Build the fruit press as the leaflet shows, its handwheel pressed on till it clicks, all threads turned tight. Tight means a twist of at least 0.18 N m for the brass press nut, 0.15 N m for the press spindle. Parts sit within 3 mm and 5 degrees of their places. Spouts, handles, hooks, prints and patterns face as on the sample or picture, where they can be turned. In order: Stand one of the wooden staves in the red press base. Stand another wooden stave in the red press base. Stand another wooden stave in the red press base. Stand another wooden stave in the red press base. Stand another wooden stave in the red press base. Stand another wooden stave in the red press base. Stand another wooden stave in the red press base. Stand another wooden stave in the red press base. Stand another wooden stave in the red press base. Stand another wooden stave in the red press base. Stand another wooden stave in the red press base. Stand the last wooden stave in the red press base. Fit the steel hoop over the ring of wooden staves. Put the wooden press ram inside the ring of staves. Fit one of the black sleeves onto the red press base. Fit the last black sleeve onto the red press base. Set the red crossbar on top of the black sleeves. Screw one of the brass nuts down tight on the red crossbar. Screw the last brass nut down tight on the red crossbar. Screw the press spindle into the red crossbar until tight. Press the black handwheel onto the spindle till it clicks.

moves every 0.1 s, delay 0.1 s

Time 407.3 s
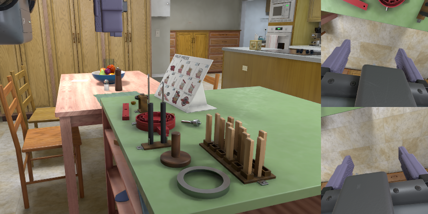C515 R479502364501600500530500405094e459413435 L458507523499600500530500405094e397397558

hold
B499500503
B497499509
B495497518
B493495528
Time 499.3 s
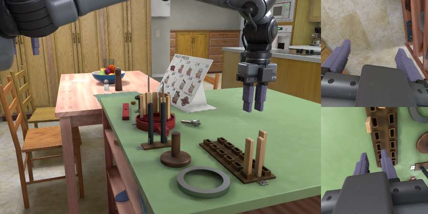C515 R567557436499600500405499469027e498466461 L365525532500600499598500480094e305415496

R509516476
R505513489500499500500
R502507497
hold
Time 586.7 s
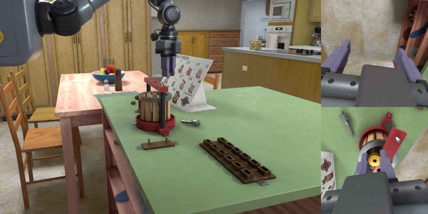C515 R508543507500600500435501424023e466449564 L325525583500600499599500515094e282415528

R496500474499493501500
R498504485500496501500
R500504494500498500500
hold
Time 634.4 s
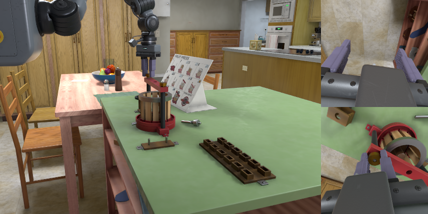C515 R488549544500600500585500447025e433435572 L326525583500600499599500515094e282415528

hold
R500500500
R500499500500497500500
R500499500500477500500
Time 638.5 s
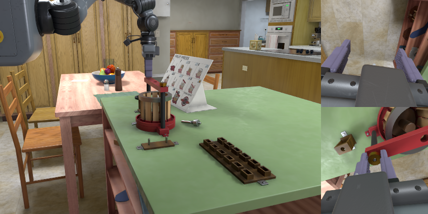C515 R488549544500600500510500401025e431453584 L325525583500600499599500515094e282415528

R500500500499553500500
R500500500500555500500
R500500500499555500500e500491495
R500500500499555500500
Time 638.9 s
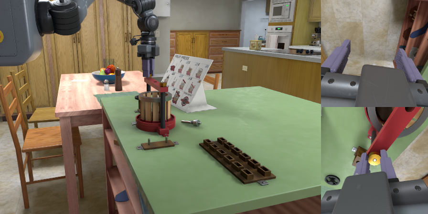C515 R488549544500600500441500419025e432451583 L325525583500600499599500515094e282415528

R500500500500555499500
R500500500500555499500
R500500500499555500500e500491495
R500500500499556500500
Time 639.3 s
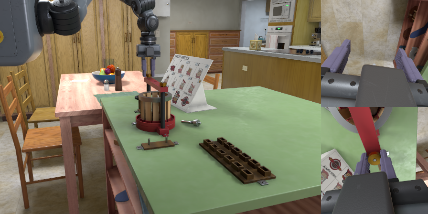C515 R488549544500600500401500490025e432447581 L326525583500600499599500515094e282415528

R499500500500556499500
R499500500500555499500
R499500500499555500500e500491494
R499500500499555500500
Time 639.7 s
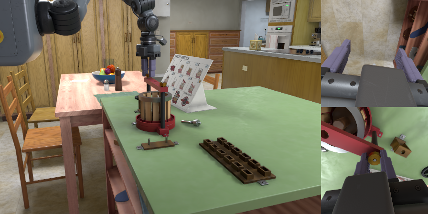C515 R488549544500600500426500567025e432444579 L326525583500600499599500515094e282415528

R499500500499555500500
R499500500499555500500
R499500500499555499500e500491492
R499500500499555499500
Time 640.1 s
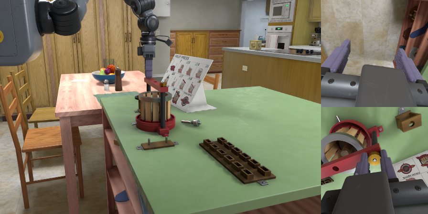C515 R488549544500600500500500600025e433440576 L326525583500600499599500515094e282415528

R499500500500556500500
R499500500500556500500
R499500501500555500500
R499500501500555500500
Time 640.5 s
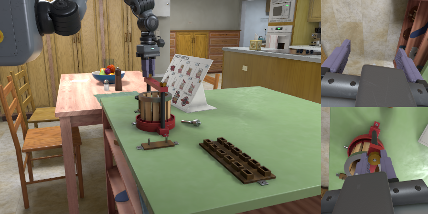C515 R488549544500600500575500567025e433436573 L326525583500600499599500515094e282415528

R499500501500555500500e502491491
R500500501500555500500
R500500501500555500500
R500500501500551500500
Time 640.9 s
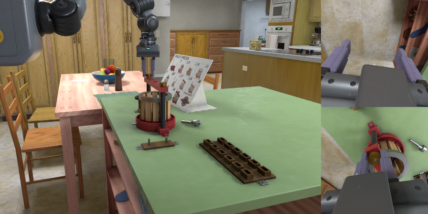C515 R488549544500600500599500490025e434433570 L326525583500600499599500515094e282415528

R500500501500532500500
R500500501500512500500
hold
hold
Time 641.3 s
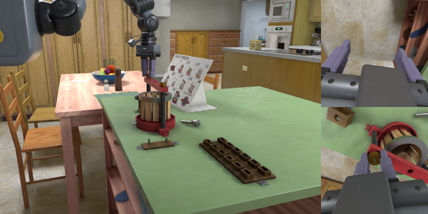C515 R488549544500600500582500443025e434431568 L326525583500600499599500515094e282415528

R500500501500499500510
R500500501500499500509
hold
hold
R500500500500496500500
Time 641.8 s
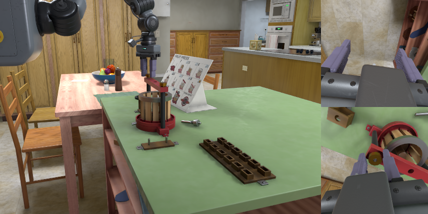C515 R488549545500600500582500443035e434431568 L325525583500600499599500515094e282415528

R500500499500477500500e499502502
R500500499500456500500
R500500500500447500500
R500500500500445500500
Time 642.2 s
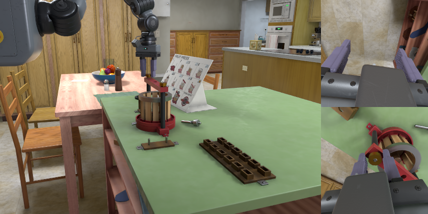C515 R488549544500600500597500474034e434433569 L325525583500600499599500515094e282415528

R500500500500445500500e499506506
R500500500500445500500
R500500500500446501500
R500500500500446501500
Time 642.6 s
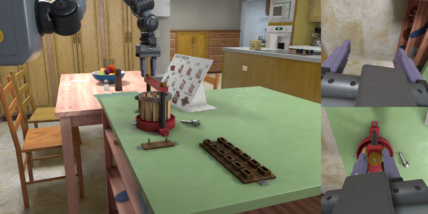C515 R488549544500600500584500554034e433436573 L326524583500600499599500515094e282415528

R500500500501445500500
R500500500501445500500e499506504
R500500500500445500500
R500500500500445500500
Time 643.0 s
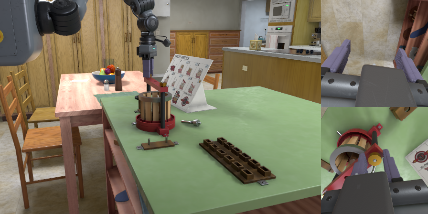C515 R488549544500600500517500599034e432439576 L325525583500600499599500515094e282415528

R500500500500445501500
R500500500500445501500
R500500500501445500500e500506504
R500501500501446500500
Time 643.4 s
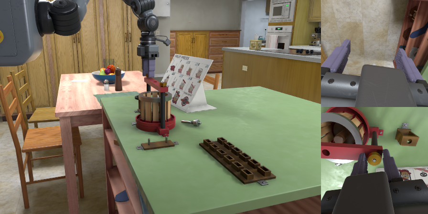C515 R488549544500600499438500579034e432444579 L326525583500600499599500515094e282415528

R500501500500446501500
R500500500500445501500
R500499500500445500500e499507504
R500500499500446500500
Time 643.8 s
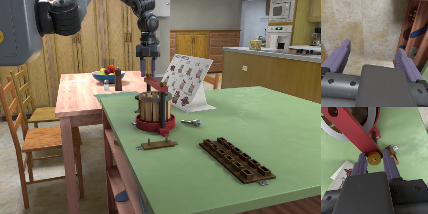C515 R488549545500600500400500508034e432447581 L325525583500600499599500515094e282415528

R500500500500446501500
R500500500500445501500e501506503
R500500500501445500500
R500500500501445500500
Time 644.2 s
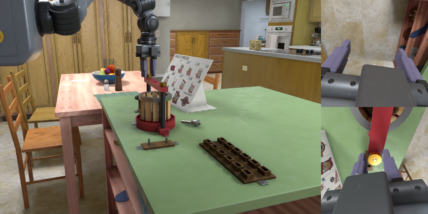C515 R488549545500600499427499432034e431450583 L325525583500600499599500515094e282415528

R500500500500445501500
R500500500500449501500
R500500500500468500500
hold
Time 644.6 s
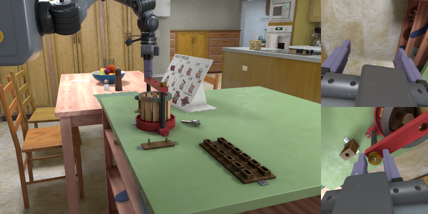C515 R488549545500600500499500400034e431454585 L325525583500600499599500515094e282415528

hold
R500500500500500500492
hold
hold
hold
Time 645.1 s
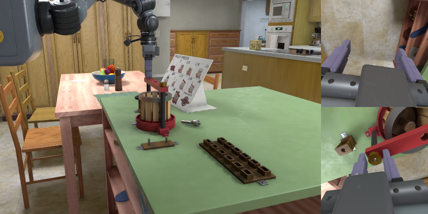C515 R488549545500600500509500400034e431454585 L325525583500600499599500515094e282415528

hold
R500500500500500500492
hold
hold
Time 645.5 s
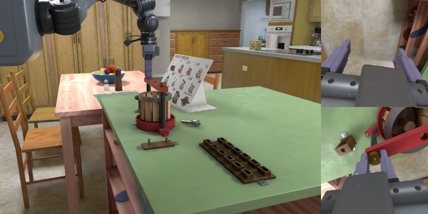C515 R488549544500600500508499400025e431454585 L325525583500600499599500515094e282415528

R500500500500504500500
R500501500500523500500e501493496
R500501500500544500500
R500501500500554500500
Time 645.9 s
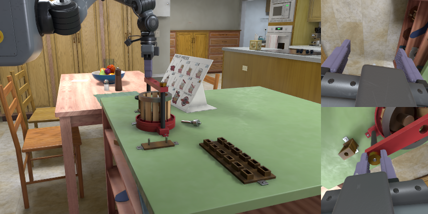C515 R488549544500600500484500401025e431453584 L325525583500600499599500515094e282415528

R500501500500555499500
R500501500500555499500
R500501500500555500500e501490495
R500501500500556500500
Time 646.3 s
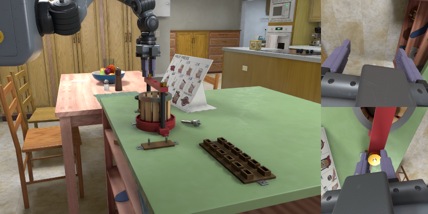C515 R488549544500600500417500445025e431450583 L326525583500600499599500515094e282415528

R500501500500556500500
R500501500499555499500
R499501500499555499500
R499501500500555500500e501490494
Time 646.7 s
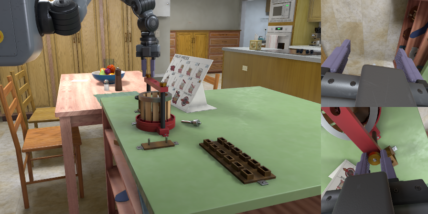C515 R488549544500600500403500525025e432447581 L326525583500600499599500515094e282415528

R499501500500555500500
R499501500500555500500
R499501500500556500500
R499501500499556499500e500491493
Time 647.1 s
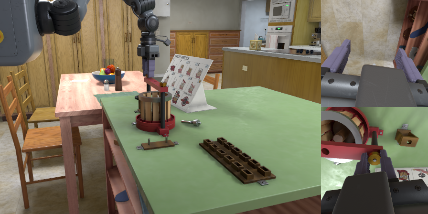C515 R488549544500600500454500589025e432443578 L326525583500600499599500515094e282415528

R499501500499555499500
R499501500500555500500
R499501500500555500500
R499501500500555500500
